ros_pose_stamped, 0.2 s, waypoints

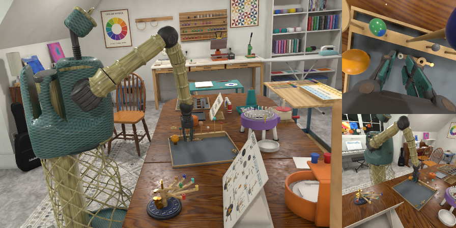R 662 -2 805, 4 14 -99, 97 -23 0, 28. Base. Camera 132 -1646 1560, 24 92 -32, 96 -27 -8
pose: {position: {x: 0.6618, y: -0.0018, z: 0.8053}, orientation: {x: -0.782, y: -0.619, z: -0.060, w: 0.045}}
gripper: {position: 0.0278}
base: {forward: 0.0000, left: 0.0000, turn_left: 0.000}

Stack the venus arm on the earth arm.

pose: {position: {x: 0.6619, y: -0.0019, z: 0.7979}, orientation: {x: -0.786, y: -0.614, z: -0.060, w: 0.041}}
base: {forward: 0.0002, left: 0.0001, turn_left: -0.001}
